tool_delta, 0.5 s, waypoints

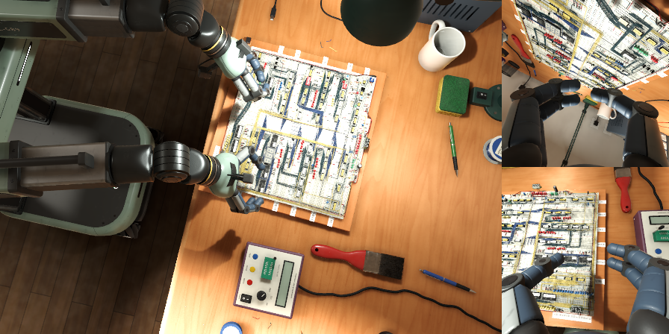R 14 891 114, 64 76 -6, -16 5 -99, 60, tips 0 -39 137, 12 38 138, -12 39 139. L 24 856 328, 60 76 -27, -3 35 93, 13, tips 0 16 130, 12 -14 131, -12 -14 131. Camera 1010, 0 99 17, 100 0 0

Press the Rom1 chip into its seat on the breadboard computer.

R501551441500500500499t500500500i500500500m500499500 L500500500500500500501t500500501i500501500m500499500
